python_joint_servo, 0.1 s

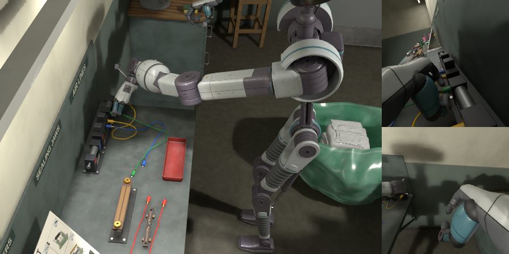R joints 53 102 -52 128 76 -35 61, 518 -426 330, 11 43 -90, 97 -25 0, 11, tips 24 36 134, 26 81 135, 9 54 93. L joints 80 -1 -97 46 37 -104 152, 844 38 61, 33 23 -92, 9 -97 -21, 11, tips 24 -36 133, 26 -82 135, 9 -54 90. Torso joints 554. Base. Camera 326 1558 1464, 7 -73 -68, -99 -14 5
right.servo_j([0.922, 1.788, -0.913, 2.235, 1.331, -0.612, 1.069])
right.gripper.move(0.011)
right.move_thumb(0.024, 0.036, 0.134)
right.move_index(0.026, 0.081, 0.135)
right.move_middle(0.009, 0.054, 0.093)
left.servo_j([1.398, -0.016, -1.688, 0.797, 0.647, -1.810, 2.647])
left.gripper.move(0.011)
left.move_thumb(0.024, -0.036, 0.133)
left.move_index(0.026, -0.082, 0.135)
left.move_middle(0.009, -0.054, 0.090)
torso.move(0.554)
base.move(0.000, 0.000, 0.000)

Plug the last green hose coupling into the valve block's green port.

right.move_index(0.026, 0.080, 0.136)
right.move_middle(0.009, 0.054, 0.092)
left.servo_j([1.410, 0.029, -1.672, 0.917, 0.651, -1.881, 2.679])
left.move_index(0.025, -0.082, 0.135)
left.move_middle(0.009, -0.055, 0.093)
